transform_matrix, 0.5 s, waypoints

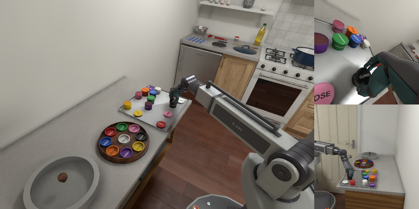R 466 -525 914, 0 0 -100, 42 -91 0, 52, tips 15 11 123, 24 79 123, 6 79 123, -8 28 65, -17 31 56. Camera 508 419 1565, 5 -80 -60, -99 -13 9
matrix: 0.909 0.417 -0.004 0.466 0.417 -0.909 0.001 -0.525 -0.003 -0.002 -1.000 0.914; gripper: 0.052; thumb: 0.015 0.011 0.123; index: 0.024 0.079 0.123; middle: 0.006 0.079 0.123; ring: -0.008 0.028 0.065; little: -0.017 0.031 0.056

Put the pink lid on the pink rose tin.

matrix: 0.904 0.426 -0.002 0.466 0.426 -0.904 0.004 -0.521 0.000 -0.004 -1.000 0.922; gripper: 0.064; thumb: 0.015 0.008 0.122; index: 0.024 0.087 0.123; middle: 0.006 0.087 0.123; ring: -0.008 0.030 0.074; little: -0.018 0.031 0.068
